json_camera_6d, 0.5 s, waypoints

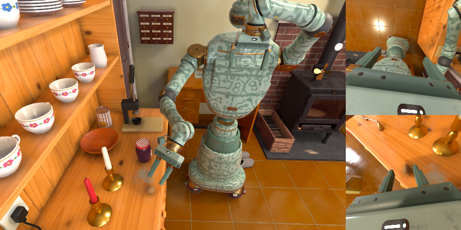R -64 244 768, -50 85 -16, -79 -37 50, 48. L 288 -192 774, -1 82 58, -99 -10 13, 110. Camera 705, 1 -82 -58
{"right": {"position": [-0.064, 0.244, 0.768], "rotation": [-0.366, -0.372, -0.853, -0.785, -0.368, 0.498], "gripper": 0.048}, "left": {"position": [0.288, -0.192, 0.774], "rotation": [-0.159, 0.569, -0.807, -0.987, -0.097, 0.126], "gripper": 0.110}}

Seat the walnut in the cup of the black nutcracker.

{"right": {"position": [-0.077, 0.277, 0.777], "rotation": [-0.365, -0.375, -0.853, -0.789, -0.361, 0.496], "gripper": 0.048}, "left": {"position": [0.288, -0.192, 0.774], "rotation": [-0.159, 0.569, -0.807, -0.987, -0.097, 0.126], "gripper": 0.110}}
